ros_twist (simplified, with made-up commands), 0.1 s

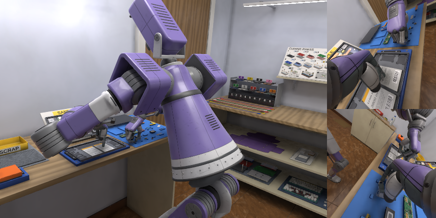R 370 -69 805, 0 -1 -100, -2 100 -1, 2, tips 18 33 106, 19 58 108, 6 43 71, -10 40 63. L 404 102 831, 0 0 -100, -71 70 0, 0, tips 21 -44 80, 17 -46 124, 7 -43 74, -10 -40 66. Base. Camera -536 728 1316, 64 -72 -25, -74 -67 5

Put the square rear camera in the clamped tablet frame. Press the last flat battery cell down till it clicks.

right_twist: {linear: {x: 0.002, y: 0.001, z: 0.043}, angular: {x: 0.00, y: 0.00, z: 0.00}}
right_gripper: {position: 0.000}
right_thumb: {thumb_x: 0.000, thumb_y: 0.000, thumb_z: 0.000}
right_index: {index_x: -0.005, index_y: -0.009, index_z: -0.007}
right_middle: {middle_x: 0.000, middle_y: 0.000, middle_z: 0.000}
right_ring: {ring_x: 0.000, ring_y: 0.000, ring_z: 0.000}
left_twist: {linear: {x: -0.005, y: -0.004, z: -0.024}, angular: {x: -0.02, y: -0.02, z: -0.09}}
left_gripper: {position: 0.000}
left_thumb: {thumb_x: 0.000, thumb_y: 0.000, thumb_z: 0.000}
left_index: {index_x: 0.000, index_y: 0.000, index_z: 0.000}
left_middle: {middle_x: 0.000, middle_y: 0.000, middle_z: 0.000}
left_ring: {ring_x: 0.000, ring_y: 0.000, ring_z: 0.000}
cmd_vel: {linear: {x: 0.000, y: 0.000}, angular: {z: 0.00}}
